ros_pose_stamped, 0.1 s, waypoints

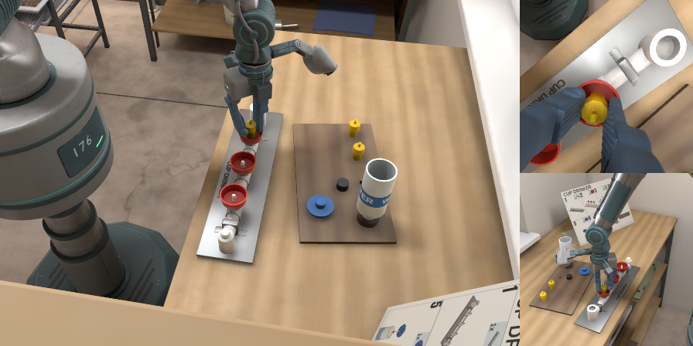R 500 153 91, 0 0 -100, 70 71 0, 23. Base. Camera 763 -561 795, -22 62 -75, 94 33 0
pose: {position: {x: 0.4995, y: 0.1531, z: 0.0913}, orientation: {x: 0.378, y: 0.926, z: 0.001, w: 0.001}}
gripper: {position: 0.0233}
base: {forward: 0.0000, left: 0.0000, turn_left: 0.000}

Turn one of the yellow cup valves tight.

pose: {position: {x: 0.5014, y: 0.1487, z: 0.0920}, orientation: {x: 0.573, y: 0.820, z: 0.001, w: 0.005}}
gripper: {position: 0.0004}
base: {forward: 0.0005, left: 0.0000, turn_left: 0.000}
